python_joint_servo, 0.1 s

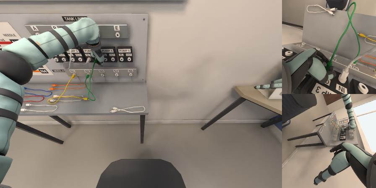R joints -19 81 59 112 149 -101 -35, 344 -443 1154, 45 -12 -89, 26 97 0, 60, tips 13 -11 103, 13 89 104, 5 36 63. L joints 96 49 -75 62 112 -100 -47, 655 277 1075, 45 66 -60, 9 64 76, 2, tips 16 -29 90, 15 -50 91, 6 -38 52. Torso joints 257. Base. Head 0 43. Camera 132 -1 1380, 65 0 -76, 0 -100 0
right.servo_j([-0.335, 1.414, 1.025, 1.950, 2.603, -1.758, -0.615])
right.gripper.move(0.060)
right.move_thumb(0.013, -0.011, 0.103)
right.move_index(0.013, 0.089, 0.104)
right.move_middle(0.005, 0.036, 0.063)
left.servo_j([1.681, 0.860, -1.316, 1.091, 1.949, -1.749, -0.827])
left.gripper.move(0.002)
left.move_thumb(0.016, -0.029, 0.090)
left.move_index(0.015, -0.050, 0.091)
left.move_middle(0.006, -0.038, 0.052)
torso.move(0.257)
base.move(0.000, 0.000, 0.000)
head.move(0.000, 0.749)

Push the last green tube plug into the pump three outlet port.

right.servo_j([-0.335, 1.413, 1.026, 1.951, 2.604, -1.759, -0.615])
right.gripper.move(0.061)
right.move_thumb(0.013, -0.010, 0.103)
right.move_index(0.014, 0.089, 0.104)
left.servo_j([1.681, 0.858, -1.316, 1.086, 1.951, -1.750, -0.825])
left.gripper.move(0.000)
left.move_thumb(0.016, -0.034, 0.088)
left.move_index(0.017, -0.044, 0.087)
left.move_middle(0.006, -0.037, 0.053)
